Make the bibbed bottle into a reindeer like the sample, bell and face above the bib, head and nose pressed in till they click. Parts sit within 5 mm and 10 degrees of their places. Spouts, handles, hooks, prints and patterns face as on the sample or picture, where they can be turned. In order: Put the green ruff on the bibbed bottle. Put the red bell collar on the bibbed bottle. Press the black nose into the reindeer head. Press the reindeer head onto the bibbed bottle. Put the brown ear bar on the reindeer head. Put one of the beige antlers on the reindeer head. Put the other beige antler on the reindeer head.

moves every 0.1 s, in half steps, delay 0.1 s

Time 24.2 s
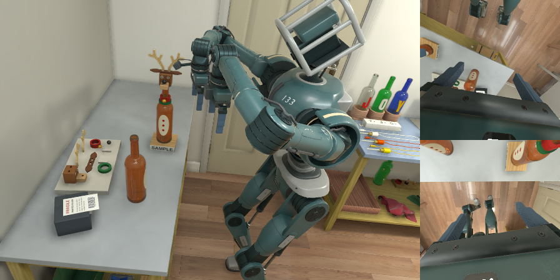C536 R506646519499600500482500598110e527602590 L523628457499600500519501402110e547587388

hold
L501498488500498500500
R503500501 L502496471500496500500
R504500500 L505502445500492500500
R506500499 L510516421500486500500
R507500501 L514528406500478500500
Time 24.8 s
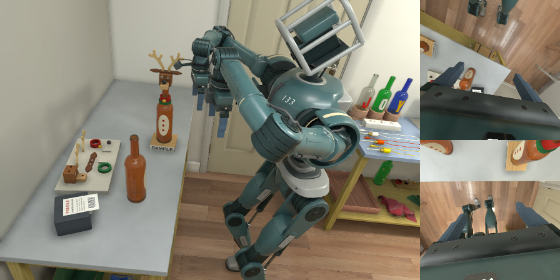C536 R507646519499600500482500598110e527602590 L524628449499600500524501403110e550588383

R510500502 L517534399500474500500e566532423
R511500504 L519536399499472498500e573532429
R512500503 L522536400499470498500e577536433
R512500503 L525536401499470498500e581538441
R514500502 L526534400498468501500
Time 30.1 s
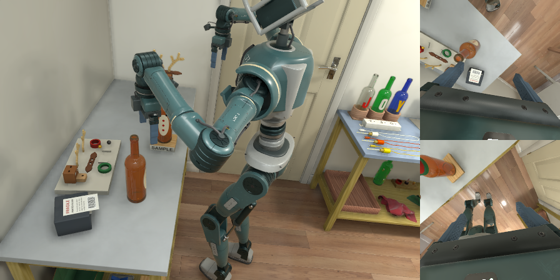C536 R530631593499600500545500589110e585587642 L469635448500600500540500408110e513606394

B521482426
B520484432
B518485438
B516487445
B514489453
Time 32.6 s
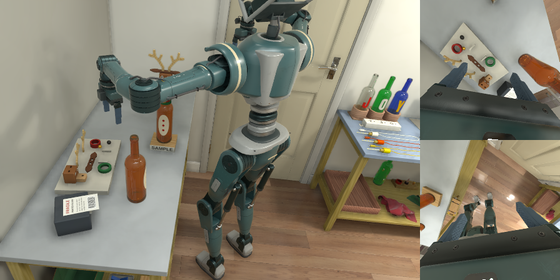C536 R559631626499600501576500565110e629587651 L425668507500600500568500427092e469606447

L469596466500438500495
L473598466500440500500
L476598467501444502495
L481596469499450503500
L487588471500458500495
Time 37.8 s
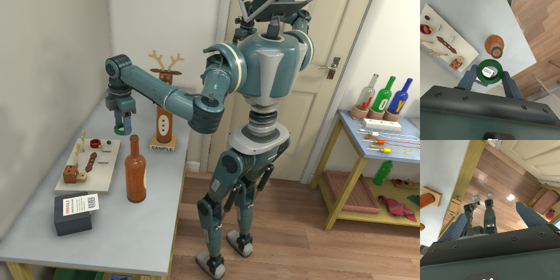C536 R559631626499600501576500565110e629587651 L450647460499600500562500421055e515604426

L500500500499500498500
L500500500
L503502501
L514508507e511512499
L525514517
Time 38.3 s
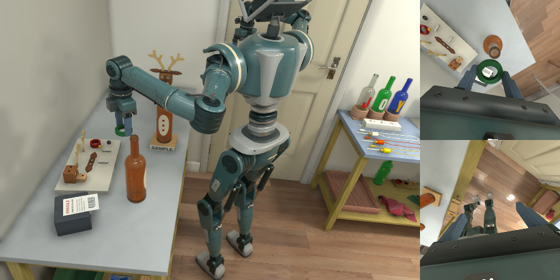C536 R559631626499600501576500565110e629587651 L450647460500600500561500421055e515604426

L533518520
L533520520
L525522515
L512520508
L503520503
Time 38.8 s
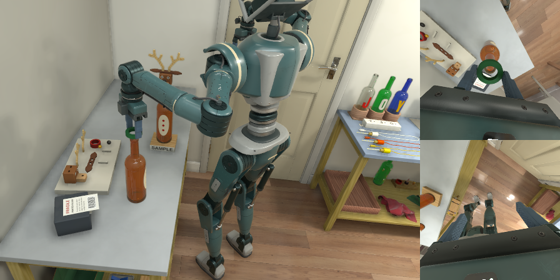C536 R559631626499600501576500565110e629587651 L457652464500600499561499421055e519605425

L501524502
L500536500e504514500
L499550498
L500562500
L500568500
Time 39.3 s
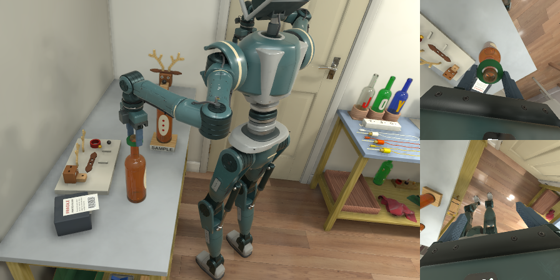C536 R559631626499600501576500565110e630586651 L457664464500600500562499421055e520608425

L500560500e500516500
L502550499
L502536499
L500524500
L500512500
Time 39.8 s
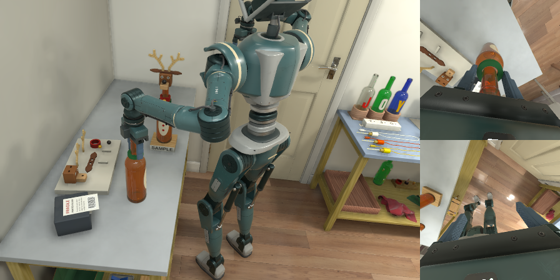C536 R559631626499600501576500565110e629587651 L457675464500600500562500421055e520610425

L500504500
hold
hold
L500502500500500500510
hold
L500500500
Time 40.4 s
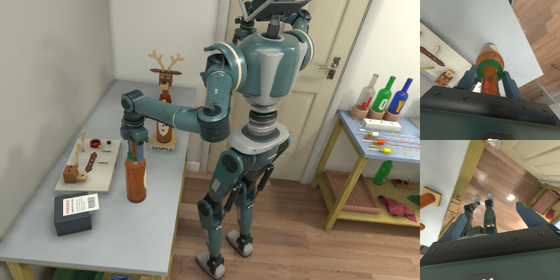C536 R559631626499600501576500565110e629587651 L457676464500600500562500421060e520610425

hold
L500488500
L500468500
L500440500e506494499
L500414500e504488498
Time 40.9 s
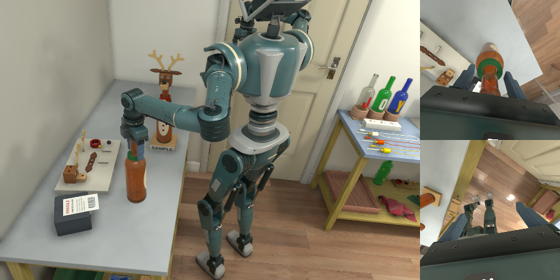C536 R559631626499600501576500565110e629587651 L457672464500600499562500421065e520609425

L497400508502494499500e493482499
L496394520502484499500e477484502
L488412541500470500500
L480452571499456498500
L472492592499446498495
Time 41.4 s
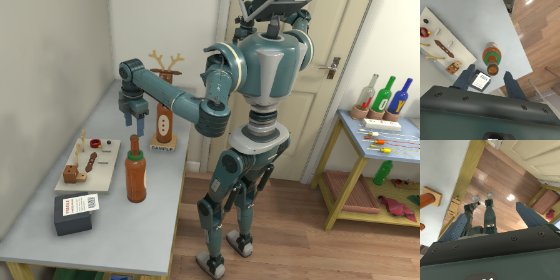C536 R560631626499600501576500565110e629587651 L456648470500600500573500431065e512604426

L465522600500442500500e397492525
L462544595500436500500e402496530
L459554587500432500500e403498538
L454558583500428500500e407500543
L451562580501424502500
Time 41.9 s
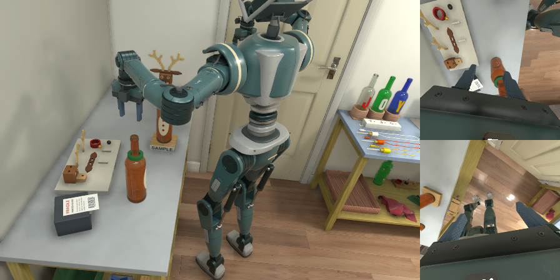C536 R559631626499600501576500565110e629587651 L447655492501600500597499474060e491603432

L449564576501422502500
L447568571499422503500
L442568566499422503500
L439570563501422502500
L435570561501422502500
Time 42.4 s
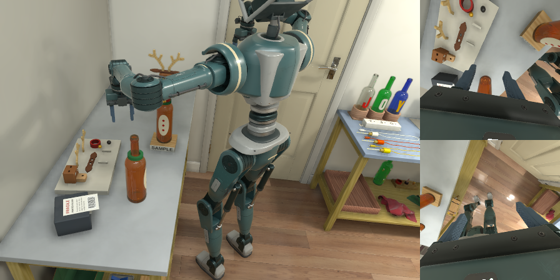C536 R559631626499600501576500565110e629587651 L434671511500600499591500541060e469604448

L433570555501424502500
L429568551501426502500
L427568547499428503500
L423568542499432503500e460524585
L418570538501436502500
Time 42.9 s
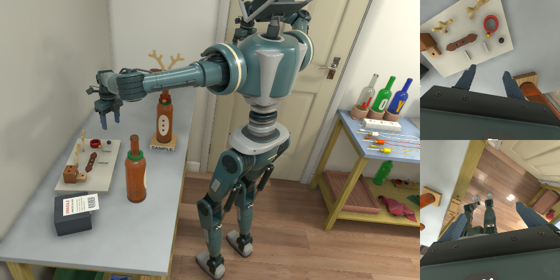C536 R559631626499600501576500565110e629587651 L416689526501600500546500589060e455609468

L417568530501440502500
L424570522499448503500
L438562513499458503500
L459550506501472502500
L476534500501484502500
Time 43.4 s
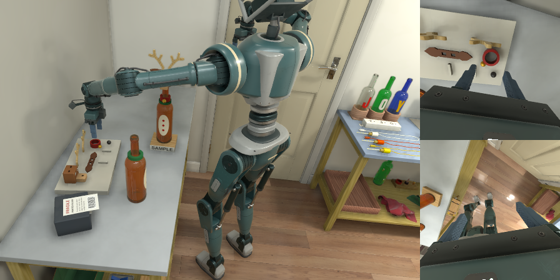C536 R559631626499600501576500565110e629587651 L398707534501600499499501600060e449619491

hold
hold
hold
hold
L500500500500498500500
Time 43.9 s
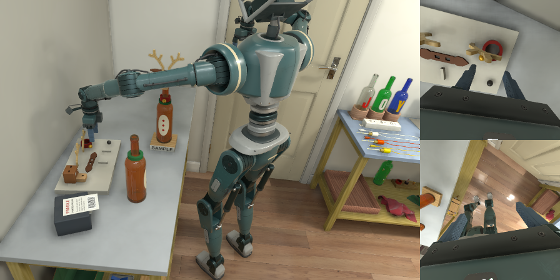C536 R559631626499600501576500565110e629587651 L395711534500600500491500600060e449623495

L498500501499498503500
L492504506500500513500
L486508513498500525500
L482510517498500534500
L480510518497500537500
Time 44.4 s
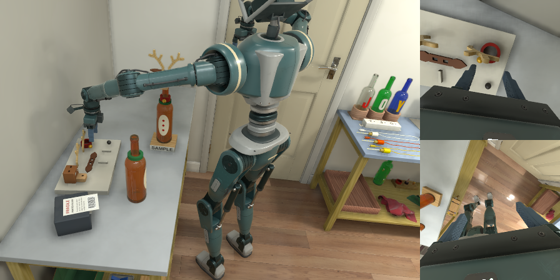C536 R559631626499600501576500565110e629587651 L393712535491600499491500600060e449622494

L478508519496500539500
L479508521497500537500
L479512521497500532500
L480516514499500527500
L481522507499500516500
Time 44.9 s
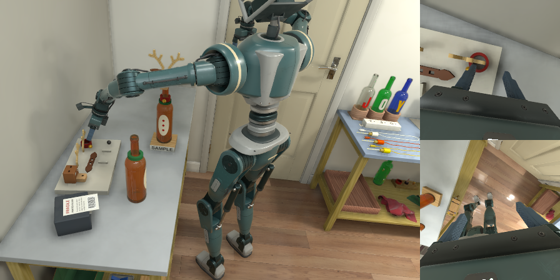C536 R559631626499600501576500565110e629587651 L387715540460592496490500600060e449622495

L485526500
L494524501
L504518500
L516508501
L528504503
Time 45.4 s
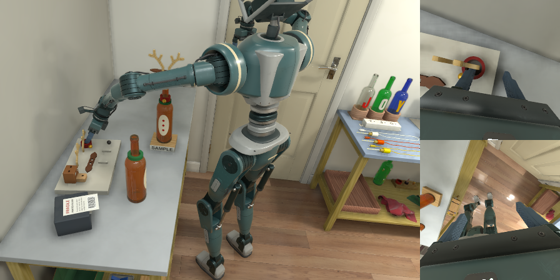C536 R559631626499600501576500565110e629587651 L385720541454588495490500600060e449626499

L532500503e499486487
L536498501
L534496502
L529494502
L516484501
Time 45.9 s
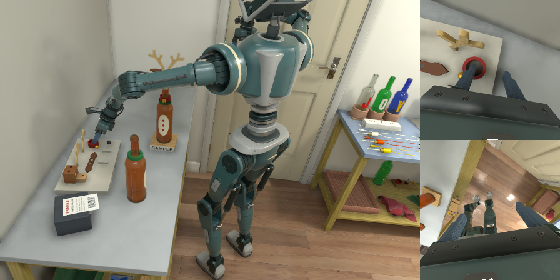C536 R559631626499600501576500565110e629587651 L394720541453588495490500600060e449623495

L506474499
L501472493501500488500
L500478485503502477500
L498484481503502468500
L499490478501504464500
